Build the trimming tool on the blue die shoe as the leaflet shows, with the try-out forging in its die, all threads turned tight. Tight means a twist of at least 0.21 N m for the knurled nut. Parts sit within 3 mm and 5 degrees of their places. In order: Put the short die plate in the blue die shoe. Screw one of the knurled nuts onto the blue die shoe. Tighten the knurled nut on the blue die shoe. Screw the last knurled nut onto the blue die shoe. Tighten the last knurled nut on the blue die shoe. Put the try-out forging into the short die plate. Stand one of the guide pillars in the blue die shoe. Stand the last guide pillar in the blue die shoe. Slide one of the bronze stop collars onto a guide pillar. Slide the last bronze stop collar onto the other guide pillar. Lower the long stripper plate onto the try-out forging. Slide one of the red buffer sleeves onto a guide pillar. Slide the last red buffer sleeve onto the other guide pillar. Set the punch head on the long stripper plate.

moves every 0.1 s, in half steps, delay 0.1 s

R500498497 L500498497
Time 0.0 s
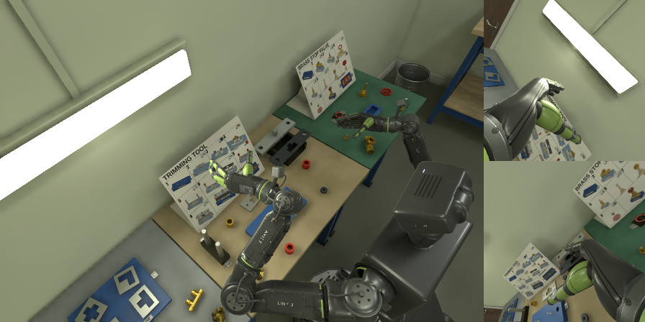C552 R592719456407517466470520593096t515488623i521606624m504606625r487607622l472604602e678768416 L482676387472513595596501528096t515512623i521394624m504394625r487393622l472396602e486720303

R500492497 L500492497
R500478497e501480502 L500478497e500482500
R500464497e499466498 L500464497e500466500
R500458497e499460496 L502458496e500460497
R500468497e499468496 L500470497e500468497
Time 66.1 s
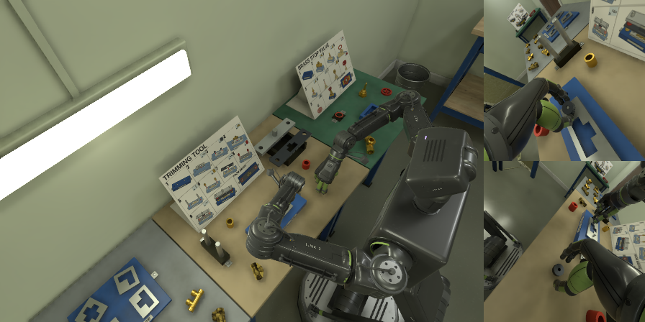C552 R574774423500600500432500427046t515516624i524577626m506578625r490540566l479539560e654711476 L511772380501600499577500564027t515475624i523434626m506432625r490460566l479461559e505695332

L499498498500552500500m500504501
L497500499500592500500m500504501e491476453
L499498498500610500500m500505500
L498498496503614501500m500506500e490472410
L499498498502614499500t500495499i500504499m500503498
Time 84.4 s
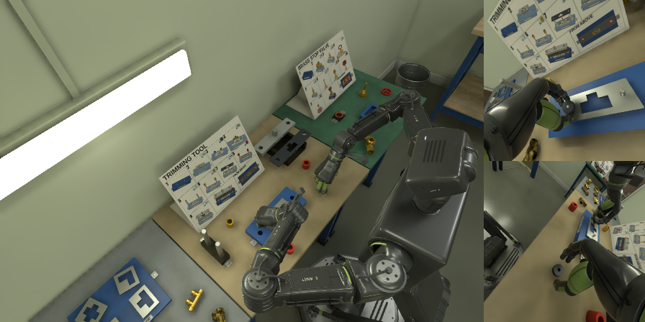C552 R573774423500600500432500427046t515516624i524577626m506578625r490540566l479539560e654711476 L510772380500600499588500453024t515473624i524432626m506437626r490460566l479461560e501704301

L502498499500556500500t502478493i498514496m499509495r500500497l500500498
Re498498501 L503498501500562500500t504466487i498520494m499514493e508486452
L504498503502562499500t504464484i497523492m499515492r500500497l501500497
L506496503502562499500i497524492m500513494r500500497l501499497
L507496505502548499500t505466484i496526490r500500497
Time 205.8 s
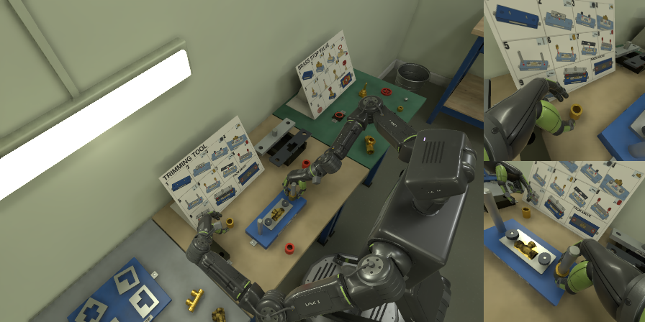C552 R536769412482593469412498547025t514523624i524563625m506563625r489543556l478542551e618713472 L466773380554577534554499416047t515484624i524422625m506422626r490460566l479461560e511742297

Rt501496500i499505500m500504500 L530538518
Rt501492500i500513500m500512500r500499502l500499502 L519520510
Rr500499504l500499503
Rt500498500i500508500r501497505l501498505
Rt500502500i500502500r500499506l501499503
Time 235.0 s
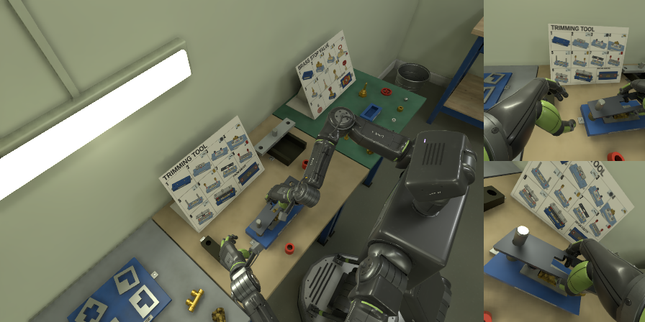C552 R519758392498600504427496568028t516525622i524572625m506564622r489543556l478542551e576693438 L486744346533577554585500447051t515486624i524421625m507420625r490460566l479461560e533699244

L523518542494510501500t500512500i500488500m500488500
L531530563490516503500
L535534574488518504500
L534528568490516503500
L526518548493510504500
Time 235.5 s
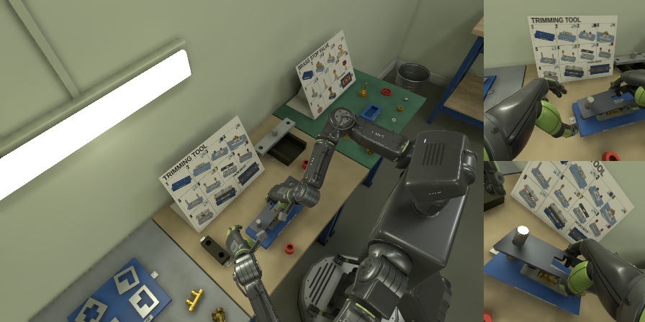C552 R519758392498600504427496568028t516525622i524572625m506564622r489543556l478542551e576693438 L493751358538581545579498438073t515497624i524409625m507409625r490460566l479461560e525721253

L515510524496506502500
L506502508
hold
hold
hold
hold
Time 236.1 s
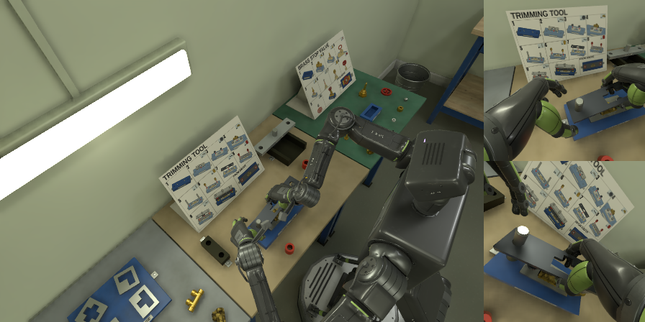C552 R519758392498600504427496568028t516525622i524572625m506564622r489543556l478542551e576693438 L496753365539583540575496434074t515498624i524409625m507409625r490460566l479461560e522729259

L502498499
hold
L500498500
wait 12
Rt505532489
hold
hold
hold
hold
hold
hold
hold
hold
hold
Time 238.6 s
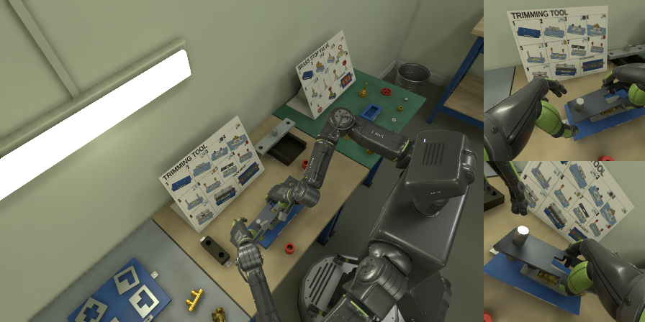C552 R519758392498600504427496568028t516525622i524572625m506564622r489543556l478542551e576693438 L495754364539583540575496434074t515498624i524409625m507409625r490460566l479461560e522729259

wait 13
L507510505
L513522511
L517528516502500499500
L516528517
L515526515
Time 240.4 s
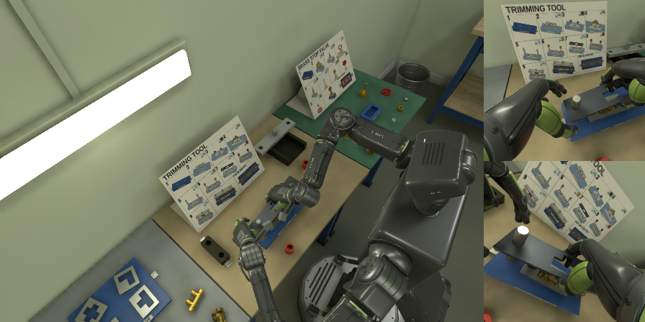C552 R519758392498600504427496568028t516525622i524572625m506564622r489543556l478542551e576693438 L498759367540582541575497434074t515498624i524409625m507409625r490460566l479461560e522732260

L514522513
L511514508
hold
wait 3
Rt504532490i498479494
hold
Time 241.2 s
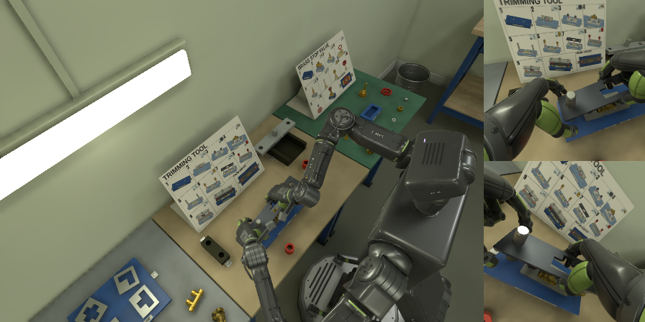C552 R519758392498600504427496568028t516525622i524572624m506564622r489543556l478542551e576693438 L500763369540582541575497434074t515498624i524409625m507409625r490460566l479461560e522734261

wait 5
Lt500496500i500503500m500503500
Lt500494500i500506500m500505500
Lt500494500m500505500
Lt500494500i500505500m500505500
Lt500495500i500505500m500505500
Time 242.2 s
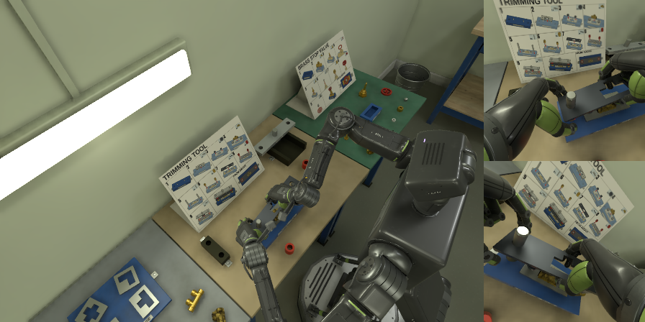C552 R519758392498600504427496568028t515524622i524571624m506564622r489543556l478542551e576693438 L500763369540582541575497434064t515492624i524414625m507413625r490460566l479461560e522734261

Lt500495500i500505500m500505500
Lt500496500i500501500m500505500
Lt500496500m500505500
Lt500498500i499502500m500501500
Lt501483498i499510500m500507499r500499498l500499498
Lt502468493i498518498m499514497r500500497l500500497
Lt503461489i498521497m499518495l501500497
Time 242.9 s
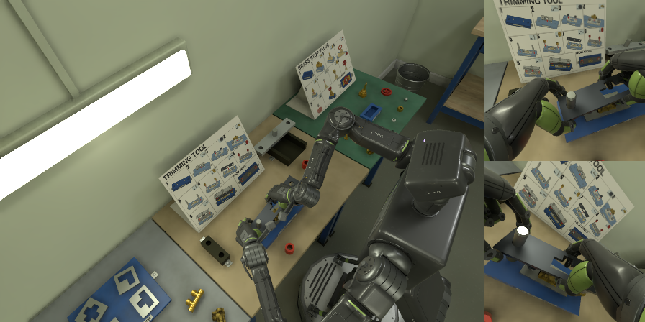C552 R519758392498600504427496568028t515524622i524571624m506564622r489543556l478542551e576693438 L500763369540582541575497434052t515486624i524418626m507420625r490460565l479461559e522734261

Li498522496r500500497l501500497
Lt504461488i498525496m500518495r500500497
Rt506533489 Li498525495m500517495l500500498
Lr500500497l500500498
Ll500500498
hold
Lm500515495r499499497l500499498
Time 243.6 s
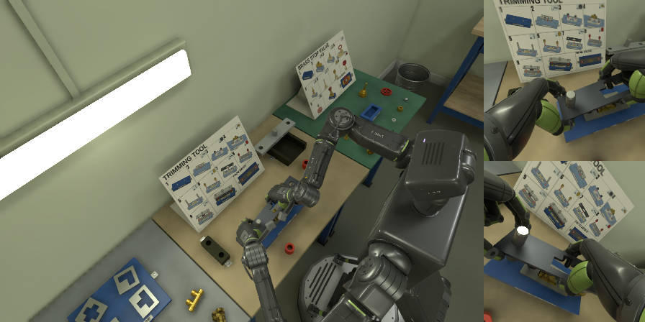C552 R519758392499600503427497568028t516525622i524571624m506563622r490543556l478542551e576693438 L500763369540582541575497434047t514483624i524418625m506424625r491460559l479461554e522734261

hold
hold
R501494502497500504500 L502490499499502503500
R501492502497500506500 L502486499497502504500r500498499l500499499
R501490502497502506500 L503482501498500505500
R503488501497502506500 L503478501498500505500
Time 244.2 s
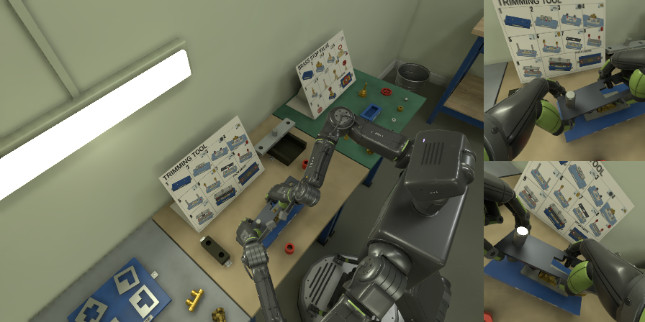C552 R519758392497600502427496568028t516524622i524571624m506563622r489543556l478542551e576693438 L500763369539583540575497434048t514484624i524418625m505424625r490458557l478459551e522734261

R503486501496500509500 L502476499497502506500
R503490501495500507500 L504480498497502506500
R504496503496500505500 L503482501497500506500t505465487i498528494m500509498l500499500
R503498501496500505500 L501484502t503472490i498528493m500509499
R503498501496502505500 L504486503498502505500
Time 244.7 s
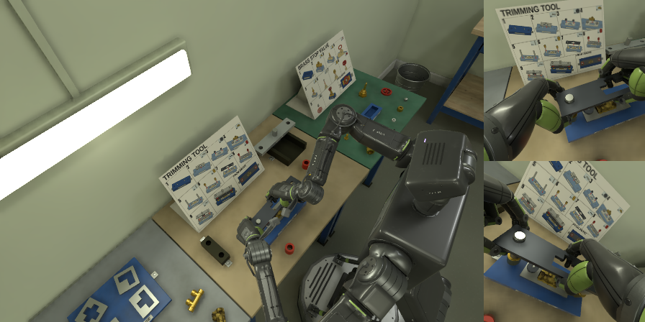C552 R519755392491600500427494569026t517526622i524571624m506563622r490543556l478542551e577692440 L500759369534586538575499434027t516470621i523423625m505434622r490457556l478458551e521733262

R504496500496502505500t503530490i498481495 L504484503498502505500
R506496499496500505500 L505482502497502506500
R506496499494500506500t501522493i498481495m499491496 L507482501497502506500t502481493i498526493m500505498
R508494498494500506500 L509478500498502505500
R507494496492500507500 L510480497496504505500
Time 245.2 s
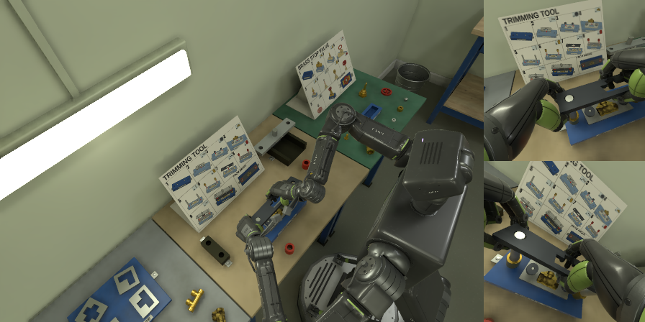C552 R519754393488599499428492569017t517533621i524569623m506561622r490543556l478542551e578692442 L499756370530588537575502434006t513457618i523431623m505442621r490457556l478458551e520732263

R507492496492500507500 L512484498t506485494i499518496m500508498
R505494497491502505500 L512486498496502505500
R504494495 L512488498t506486494i499517496m500508497
Lt505485493i498519494m500509496
Lt505484492i497520494m500510496
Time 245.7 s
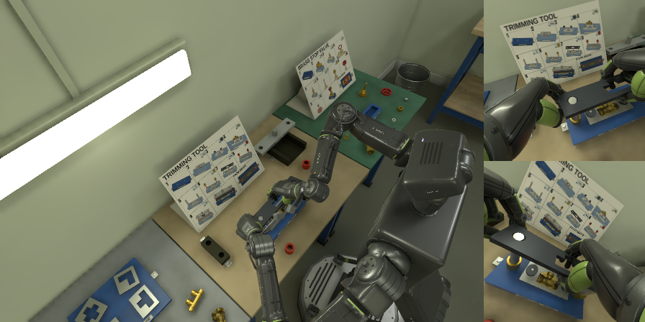C552 R519753393483598498429489569018t515531621i524568623m505561622r490543557l478542551e579692443 L499754369528590534574503433000t513450617i524436624m506444621r490457556l478458551e519731264

hold
Lt505484492i497520494m499511495
Rt506524492i497483496r500500499 Lm499511495
Rt505522493i498484496m500492497
R501498497496502500500t505517495i498487497m500494498 L513498500t504493497i497512496m500504498r500500501l501501501
R501498497499502503500t505513497i499488497m500496499 L512500498t502519506i500493501m501485503r500503503l501503503
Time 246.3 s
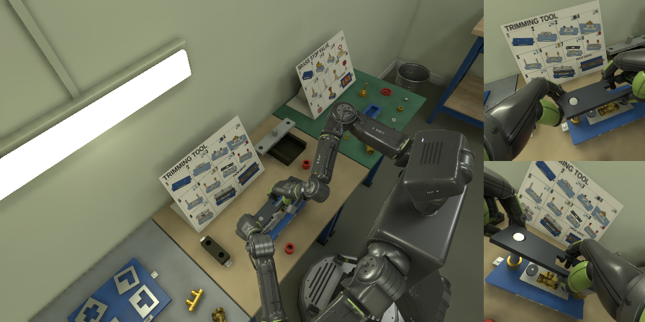C552 R519753393482598498429488569019t515531621i523568624m506561622r490543557l478542551e579692443 L499754369528590534575502433000t513450618i524437625m505445622r490457556l478458551e519731264

R501500497502504504500t505511498i499490498m500497499 L511502499t501539507i500479501m501475503r500502505l501502507
R501500497504504503500t504510499i499491498m500498499 L508506498t501542506i501477501m501470503r500502508l500501504
R502498499506504503500t503509499 L503508496t504540500i500477499m500478500l500500503
R500496500507504505500t503509499i499492499m500499500 L498508496t506528497i499490499r500500504l500500502
R501492502507502505500 L495508496t502508499i499497500m500496500
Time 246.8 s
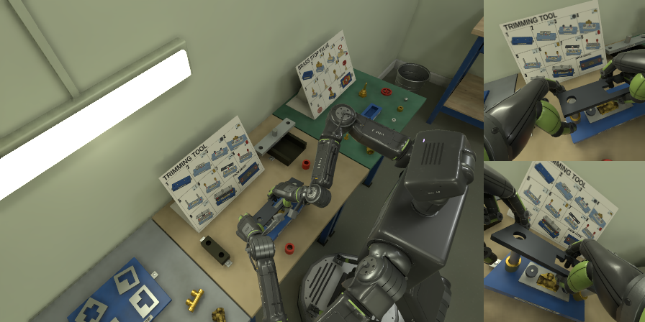C552 R519754392477597505431480570022t517528623i523569624m506562622r490543556l478542551e577692440 L499755368528590534574502433076t516501623i524409625m506412625r490460565l478460557e520731263

R502492504507502505500m500499500 L496506493t500496501l500500502
R504492503508504507500t501509498 L498504492t500491501
R503494501508502507500e491494484 L498504492t499494501i500501500
R504494498507502505500 L496504493
R503494501506502503500t500508499i499491498 L496504493
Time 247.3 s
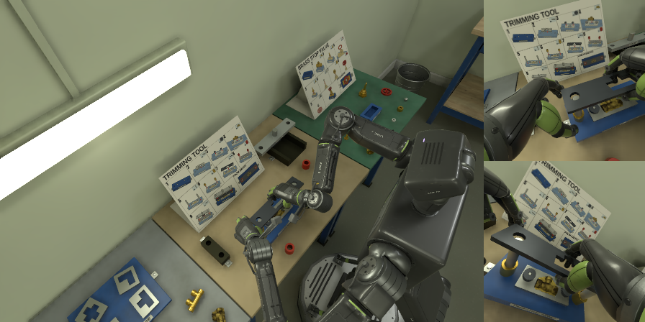C552 R518755393473596512433473569023t517528623i524570625m506563623r490543556l478542551e576692437 L497757367528590534574502433071t516496624i523411626m506411626r490460566l478460559e520731262

R503494501505500502500e496516497 L496502493
R503494501503500501500i499492498e498526505 L495500491
R505496502t501509498m500499499 L496500493
L501498497
hold
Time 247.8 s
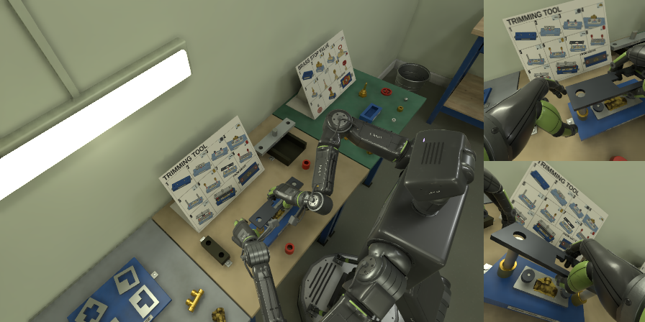C552 R518755393472595515434470569024t516527623i523569624m506563623r490543556l478542551e575695437 L495758365528590534574502433070t515496624i523411626m506411626r490460566l478460559e521729260

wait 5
L504496500
hold
hold
hold
R503494501501500502500
R503494501503498505500t500508499i499493499e499512498
R503494501505498509500e498520501
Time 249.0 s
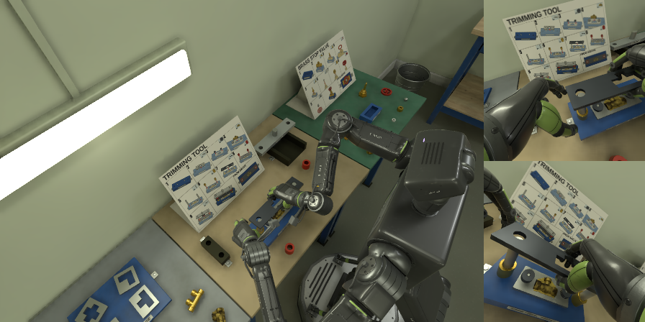C552 R518755394471594516434469568023t516528623i523569624m506563623r490543556l478542551e575695437 L496757365528590534574502433070t515496624i523411626m506411626r490460566l478460559e521729260

R504494500505498509500
R504494500506498506500e498516501
R504498500
R504498500504500498500e499518503
R503498501e500520500
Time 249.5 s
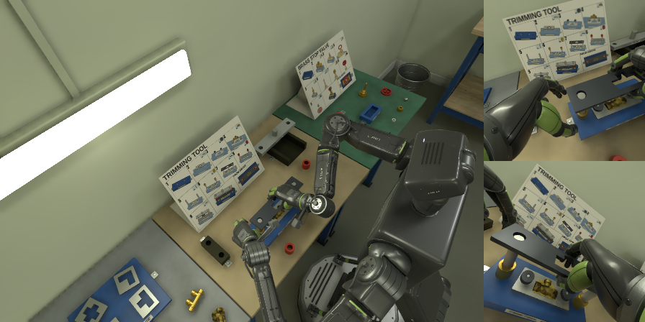C552 R518755394466592519435462566024t515527623i523570624m506563623r490543556l478542551e575700437 L496758365528590534574502433070t515496624i523411626m506411626r490460566l478460559e521729260

R503500501501500497500e500518500 Le498502501
R504500500503500496500e497522499
R504494500
R504504500
hold
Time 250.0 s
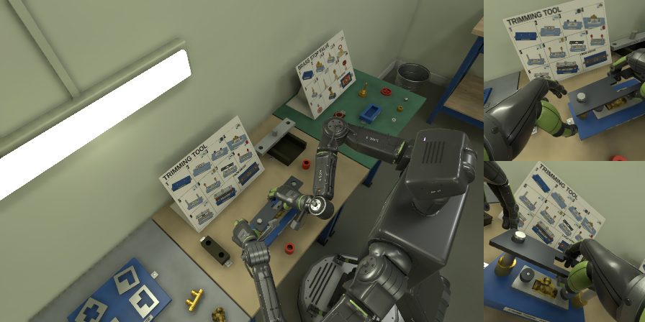C552 R518757394469592522434463565025t515527623i523570625m506563623r490543556l478542551e574705438 L496758365528590533574502433070t515496624i523411626m506411626r490460566l478460559e521728260

R504496498
hold
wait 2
R503496501498500501500t501512497i499491498m500497499
R503500501496500505500
R503504501495500507500
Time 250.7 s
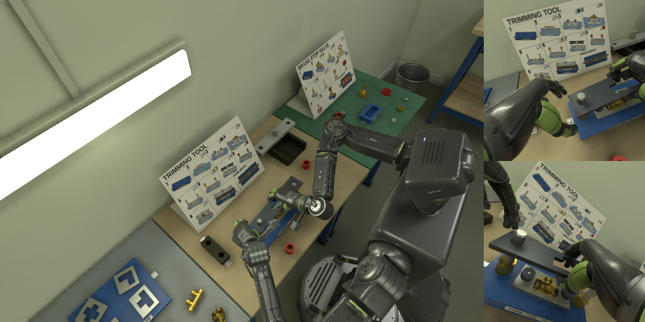C552 R518758394468592521434463565023t515528623i523570625m506563623r490543556l478542551e575706438 L496757365528590534574502433070t515496624i523411626m506411626r490460566l478460559e521728260

R503504501495502507500
R503504501494502506500
R503504501494500506500
R504504500494500506500
R504502500492500506500
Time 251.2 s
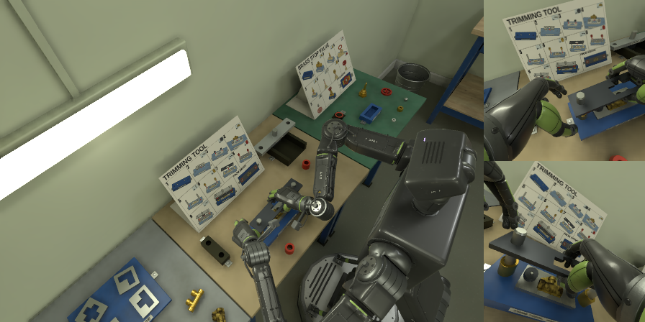C552 R518761394463591517437462568022t515529622i523570625m506563623r490543556l478542551e576710439 L496757365528590534574502433070t515496624i523411626m506411626r490460566l478460559e521728260

R504504500493500504500
R504504500496500502500
R503504501
R503502501
R504502500
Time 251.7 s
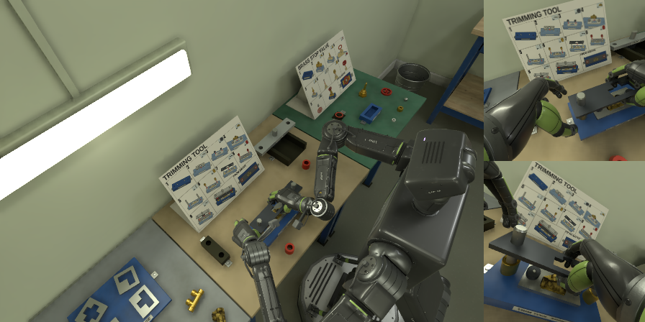C552 R517763394461591513438463569022t515529622i523570624m506563623r490543556l478542551e576712440 L496757365528590534574502433070t515496624i523411626m506411626r490460566l478460559e521728260

R504504500
R504502500
hold
R502494499
Rt502509499m500497499
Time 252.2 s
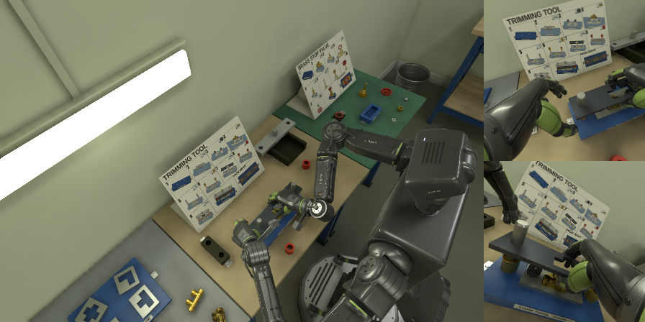C552 R518765394461591513438463569022t515529622i523570624m506563623r490543556l478542551e576713440 L496758365528590534574502433070t515496624i523411626m506411626r490460566l478460559e521728260

hold
hold
R503498501497498495500t501507499i500494499m500498499
R504500498495498487500t500502500i500498500m500499500e501488506
R504498498493498483500t500499500i500501500m500502500
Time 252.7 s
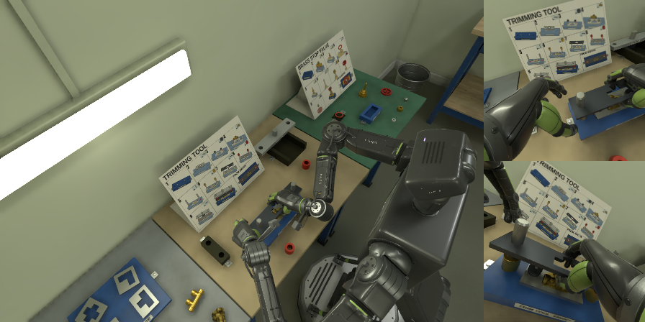C552 R518766394465593512436467569024t515528623i523571625m506563623r490543556l478542551e576712440 L496758365528590534574502433070t515496624i523411626m506411626r490460566l478460559e521729260

R503496496492496481500t500497500i500503500m500504500
R501498497491496480500t500494500i500506500m500509500r500500501l500500501
R504500498491496480500t500479501i500520500m500523501r500498503l500499504
R504500498492496481500t501478500i500522499m500526500r500499503l500499503
R504502498492496481500t501480500i500513500m500523500r500498506l501498505
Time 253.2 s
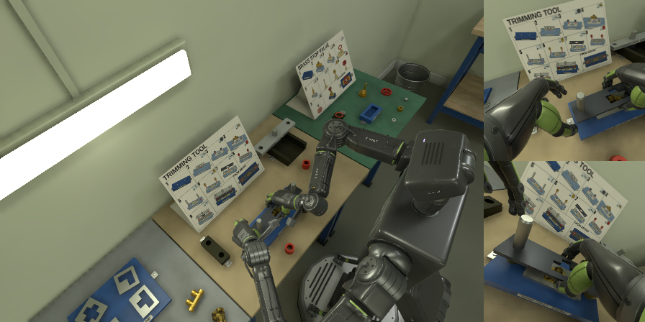C552 R518767392481598504429483569066t515507624i523590625m506586624r490542559l478541554e577711442 L496757365528590534574502433070t515496624i523411626m506411626r490460566l478460559e521729260

R504504498493498483500t501492499i500501500m500507500r500499504l501500503
R504504498494498485500t500502501i500495501m500497501l500500503
R504502498496498488500t500506501m500493501r500500502l500500502
R503500501499498494500r500500502
Rr500500502
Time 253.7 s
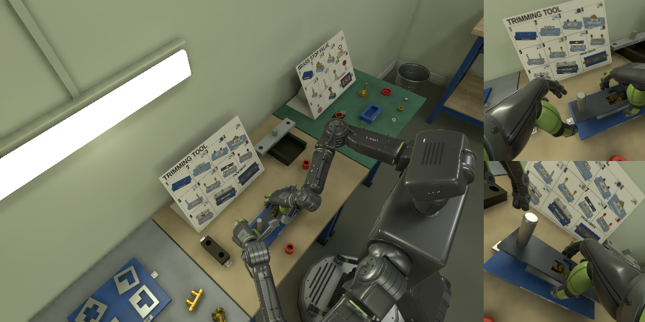C552 R518768392493600499427495568072t515503625i523589626m506590625r490541563l478540558e577712442 L496758365528590534574502433070t515496624i523411626m506411626r490460566l478460559e521729260

Rt500501500r500500502l501500501
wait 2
R504480500t500499500i500501500m500501500l500499501
R507458505498502501500e503476505
R518436520493504504500e517464527 Le500502500
R530422538489504508500e538462550 L504498503
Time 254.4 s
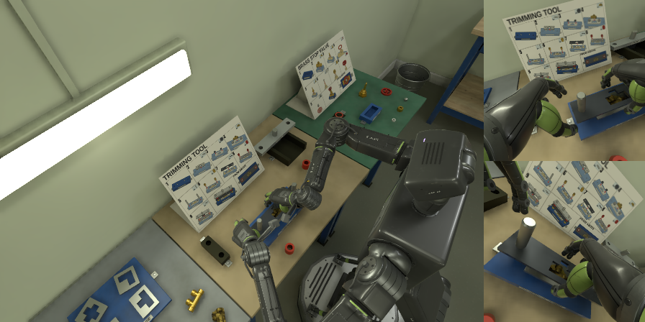C552 R519764392493600499427495568071t515504625i523590626m506590625r490541566l478539560e578709443 L496757364528590534574502433070t515496624i523411626m506411626r490460566l478460559e521728260

R546420559488506511500e561468572
R555420577486508512500
R563444588484508513500
R567460596483508516500
R572480600483508516500e641514576
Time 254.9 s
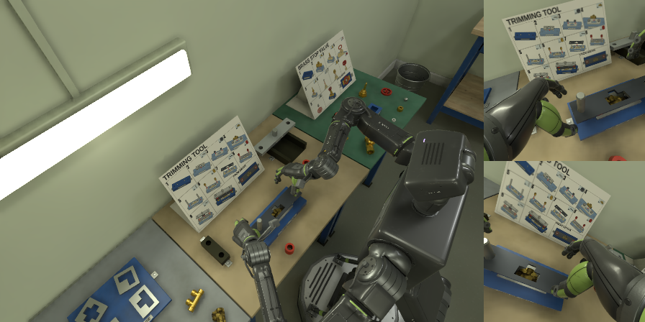C552 R531744409481598488431496573071t515504625i523590626m506590625r490541566l478539560e597702462 L496757365528590534574502433070t515496624i523411626m506411626r490460566l478460559e521729260

R573492602483508516500e659514564
R574500603483508516500
R576506602483510516500
R573516602483510516500
R568534597483510516500
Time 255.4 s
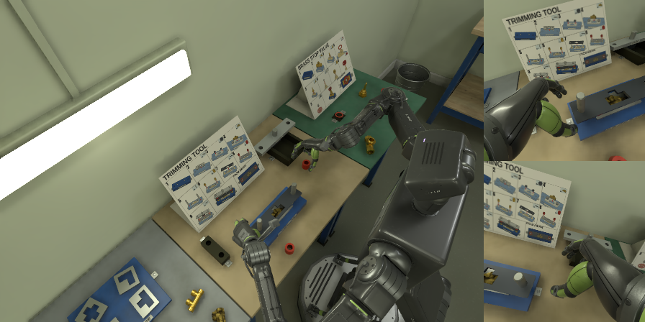C552 R551743439464590474439498579071t515504625i523590626m506590625r490541566l478539560e651708477 L496757365528590534574502433070t515496624i523411626m506411626r490460566l478460559e521729260

R563558588484510517500
R556576579485510519500
R543582563487508518500
R532584546488508516500
R514570522492506511500
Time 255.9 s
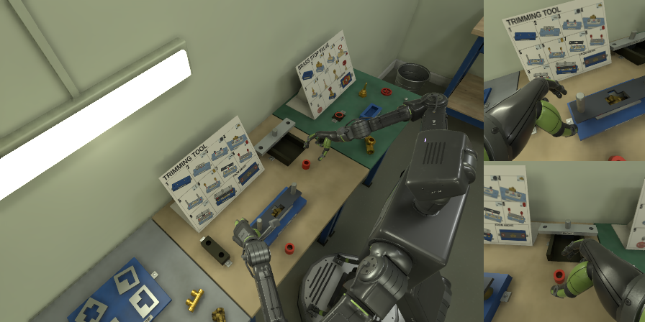C552 R565761460448578466445500584071t515504625i523590626m506590625r490541566l478539560e678711468 L496757365528590534574502433070t515496624i523411626m506411626r490460566l478460559e521729260

R497550504
R494524497
hold
R501498497
hold
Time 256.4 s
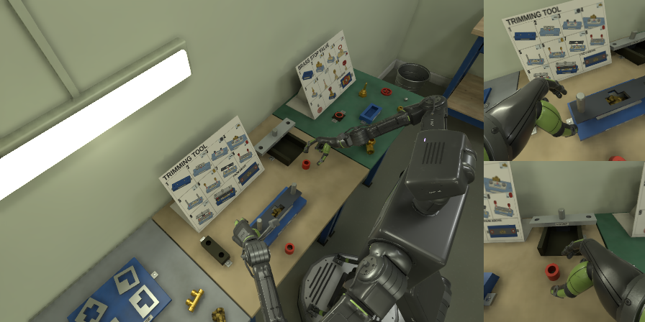C552 R565770462445576465447500584071t515504625i523590626m506590625r490541566l478539560e677713469 L496758365528590533574502433070t515496624i523411626m506411626r490460566l478460559e521729260

hold
hold
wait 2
R499498498
hold
hold
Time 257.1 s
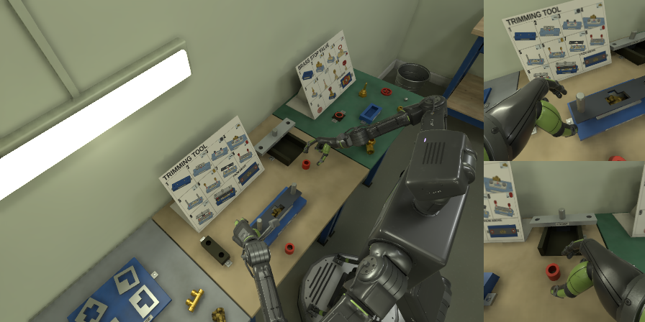C552 R564770461445576465447500584071t515504625i523590626m506590625r490541566l478539560e677713469 L496757365528590534574502433070t515496624i523411626m506411626r490460566l478460559e521729260

hold
R486512491t500510500i500490500m500490500 Lt500491500i500509500m500505500
R472528486503500501500t500504500i500499500m500497500e458516516
R471536484i500498500m500497500e457522514 Lt500496500i500504500m500505500
R475530488t500503500i500496500m500496500 Lt500497500i500503500m500505500
R488518491t500503500i500496500 Lt500499500i500501500m500501500
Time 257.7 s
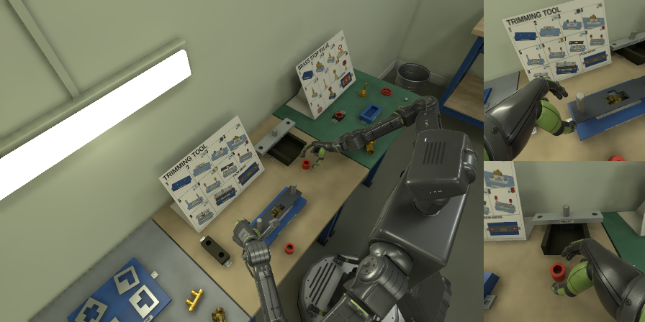C552 R560775459445576466446499584062t515509625i523586626m506585625r490541566l478539560e670716471 L496757365528590534574502433056t515488625i523419626m506415626r490460566l478460559e521729260

Ri500497500 Lt500493499i500505499m500503499r500500499l501500499
Lt500498500i500502500r500500501l501500500
R504498498t500509499i500495499m500495499r500500499l501501498 Lt500491499i500505500m500507499r500500498l501500499
Rt500502500i500498500m500499500r500499500l501500500 Lt500502500i500498500m500501500r500500501l500501501
Rt500507499i500496499m500496499r500500499l500500499
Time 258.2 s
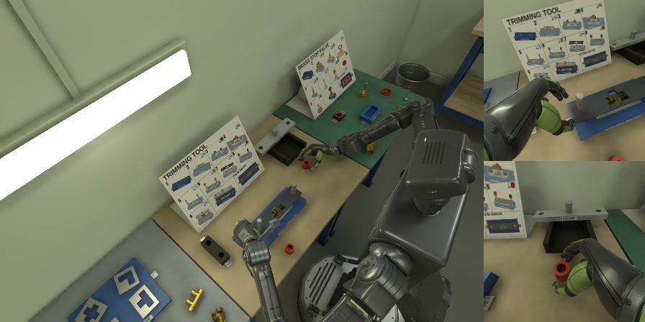C552 R558778458445576466447499585052t515513625i523581626m506579625r490541566l479539559e668718472 L496757365528590534574502433047t515484624i523422625m506420625r490460566l479460559e521729260

Rt500497500i500501500m500502500r500500501l500500501 L499498498
hold
L501498497
hold
hold
